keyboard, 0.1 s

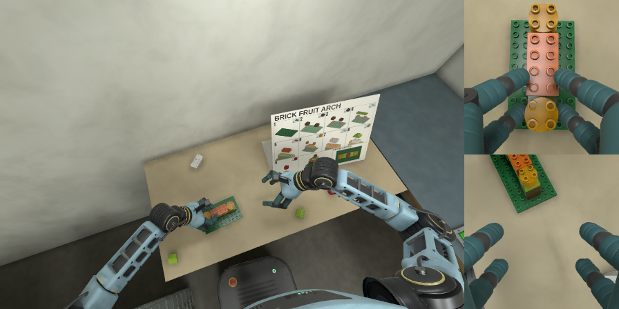R 110 758 230, -57 82 1, 2 0 100, 63, tips 19 -40 131, 19 40 131, -19 40 131, -19 -40 131. L -103 843 176, 48 85 22, 42 0 -91, 19, tips 19 18 131, 19 -18 131, -19 -21 132, -19 21 132. Base. Camera 1708, -2 89 45, 100 3 0

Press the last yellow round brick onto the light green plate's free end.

L> f3
